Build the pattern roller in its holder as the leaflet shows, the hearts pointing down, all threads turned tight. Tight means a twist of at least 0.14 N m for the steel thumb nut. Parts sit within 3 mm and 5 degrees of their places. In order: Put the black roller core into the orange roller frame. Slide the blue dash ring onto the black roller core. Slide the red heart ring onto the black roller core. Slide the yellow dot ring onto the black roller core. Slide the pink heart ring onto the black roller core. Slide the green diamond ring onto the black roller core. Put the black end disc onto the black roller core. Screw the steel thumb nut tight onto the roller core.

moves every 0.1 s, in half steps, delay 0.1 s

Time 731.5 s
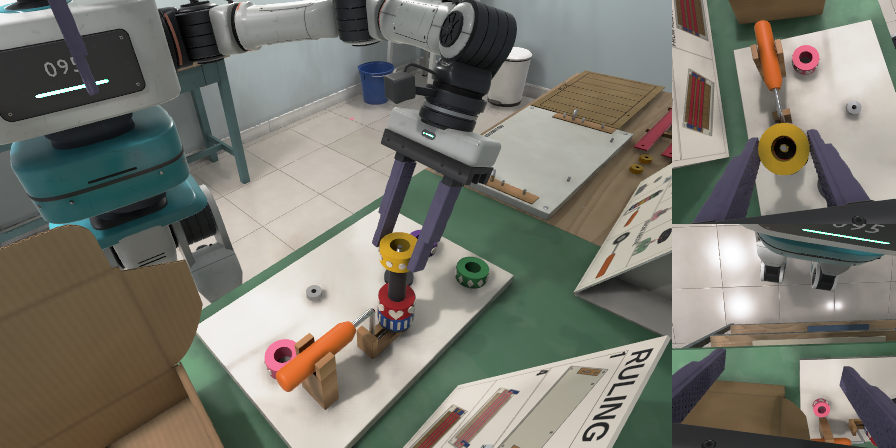C539 R409546367500600500585500553128e339493343 L516596349470592476438500578052e511542436

L500506500
L500504500
hold
hold
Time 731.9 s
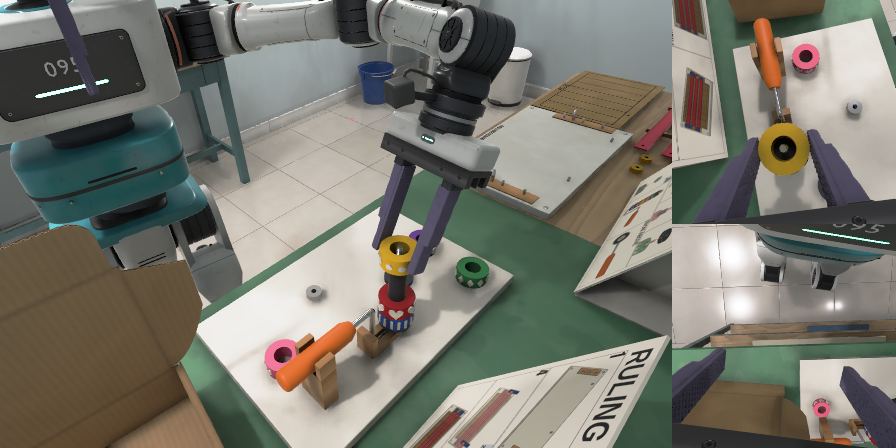C539 R409546367500600500585500553128e339493343 L516597349470592476438500578052e511542436

L500514500
L500532500
L500548500
L502556499e501514502
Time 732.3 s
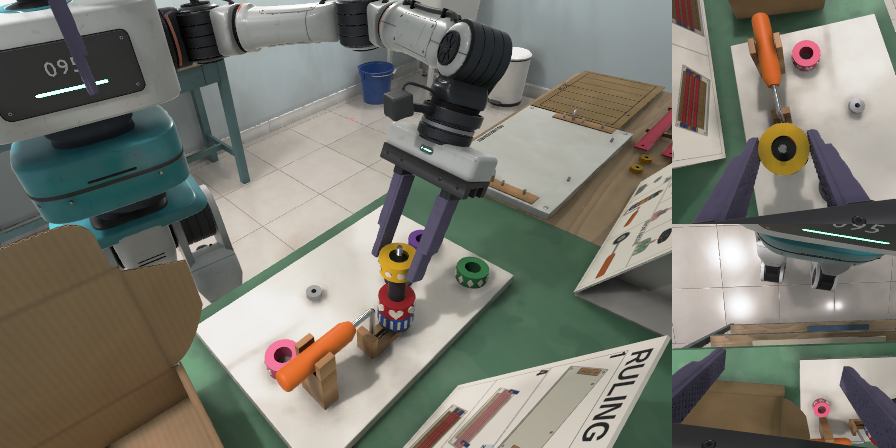C539 R409546367500600500585500553128e339493343 L516603349470592476438500578052e511545436

L500554500e501514502
L500544500
L501530502
L500516500500500500514
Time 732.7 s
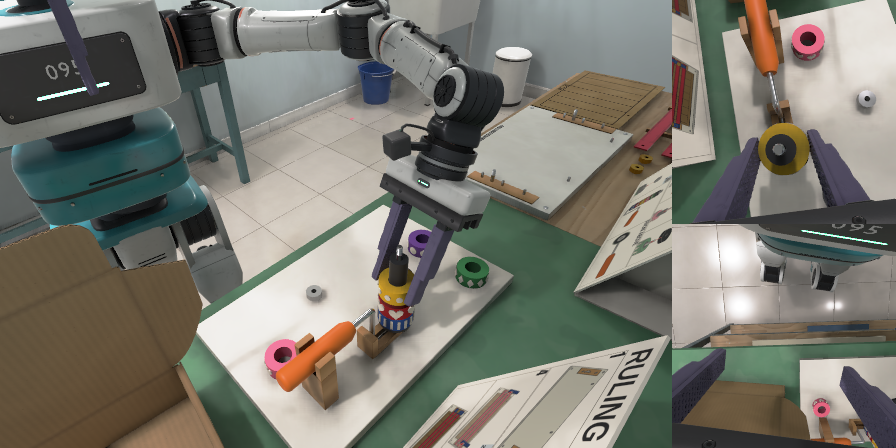C539 R409546367500600500585500553128e340494343 L516613349470592476438500578052e511548436

hold
L500502500
hold
hold
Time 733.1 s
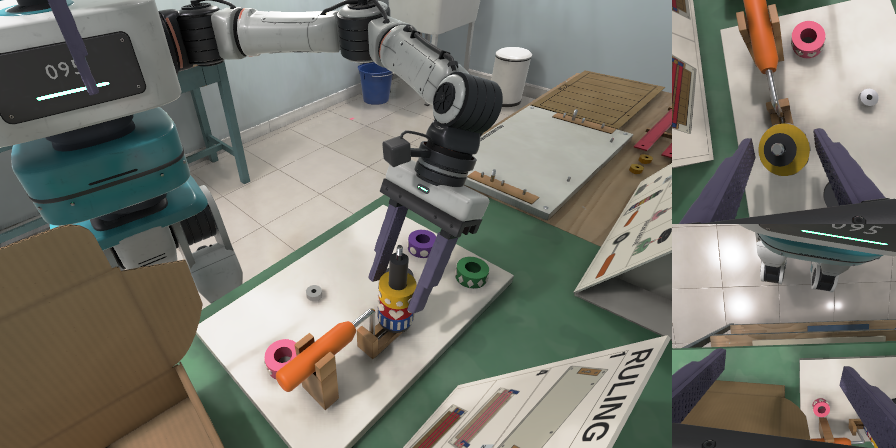C539 R409546367500600500585500553128e340494343 L516614349470592476438500578066e511549436

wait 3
L500480500500500500508
L497460499500502500500
L484442494501516497500
L466436489502532496500
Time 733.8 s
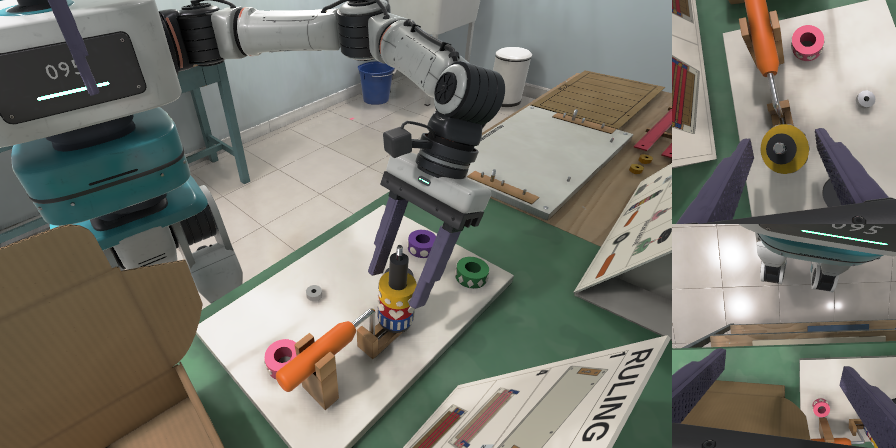C539 R409546367500600500585500553128e340494343 L515608349469592476439500579074e511546435

L450456484504548495500
L439480481504558492500
L435492479503562491500e469482434
L435494479502564492500
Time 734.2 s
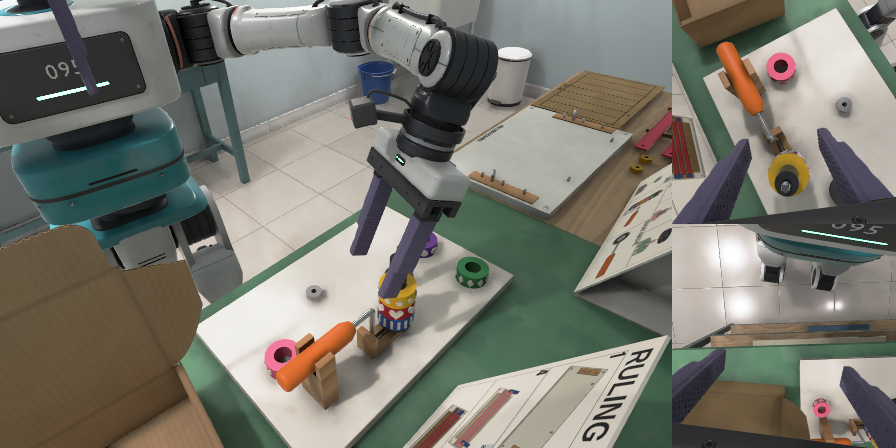C539 R409546367500600500585500553128e340494343 L504600346468594490473500596074e505542423

L436496478502564492500
L436504478502562492500
L436512478499562491500
L438522480497562492500
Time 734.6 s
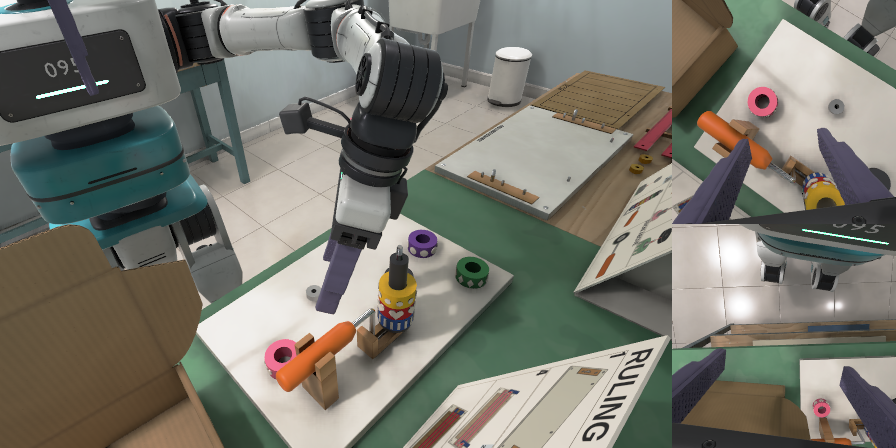C539 R409546367500600500585500553128e340493343 L490600341473596506521500598074e497541410

L439542479497562492500
L445564480497558492500e468520464
L458580485497542495500e480526478
L473584489496526498500
